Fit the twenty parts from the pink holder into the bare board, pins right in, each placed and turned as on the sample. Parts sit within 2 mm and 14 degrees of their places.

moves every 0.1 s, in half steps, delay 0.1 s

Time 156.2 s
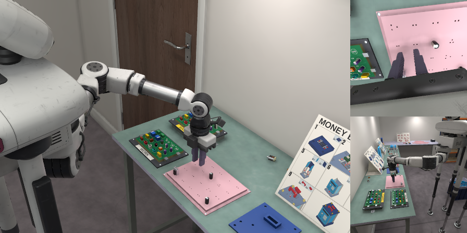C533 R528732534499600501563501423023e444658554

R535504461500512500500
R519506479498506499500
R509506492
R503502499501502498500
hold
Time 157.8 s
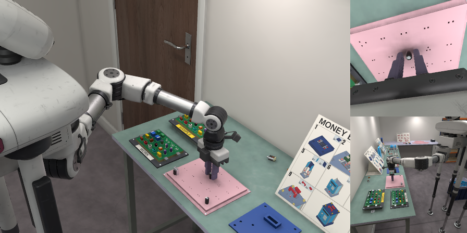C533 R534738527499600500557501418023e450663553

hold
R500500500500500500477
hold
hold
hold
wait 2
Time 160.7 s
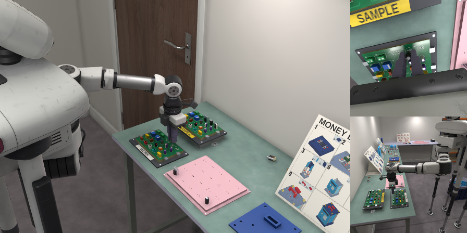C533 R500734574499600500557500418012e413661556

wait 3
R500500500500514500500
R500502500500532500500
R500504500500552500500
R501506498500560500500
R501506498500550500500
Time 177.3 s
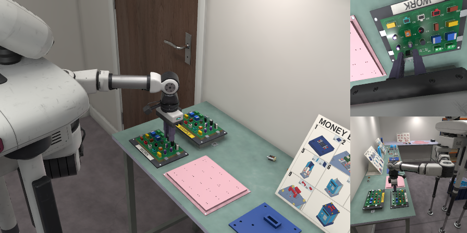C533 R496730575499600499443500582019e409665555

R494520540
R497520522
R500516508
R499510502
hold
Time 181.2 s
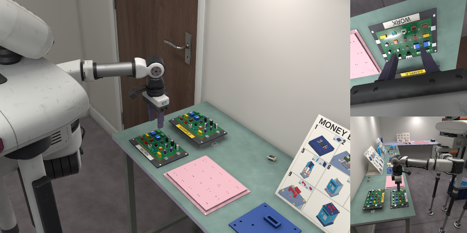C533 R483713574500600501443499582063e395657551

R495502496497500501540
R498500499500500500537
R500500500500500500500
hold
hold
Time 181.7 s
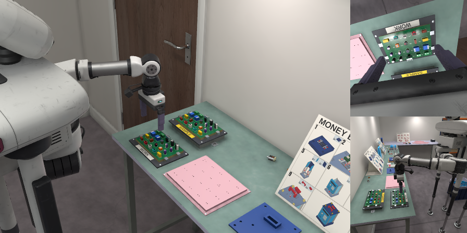C533 R481713574499600500443499582110e395657550

hold
hold
hold
hold
hold
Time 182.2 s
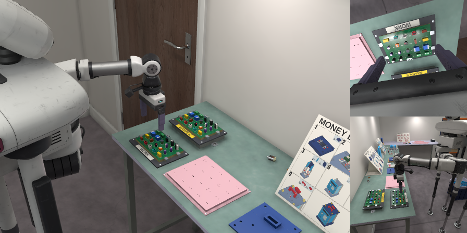C533 R482713574499600500443499582110e395657550

hold
hold
hold
hold
hold
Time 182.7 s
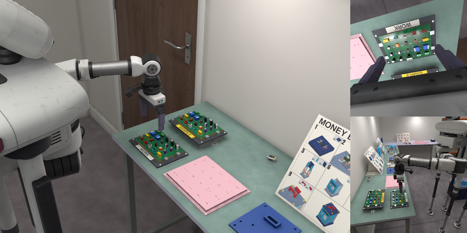C533 R482713574499600500443499582110e395657550

done
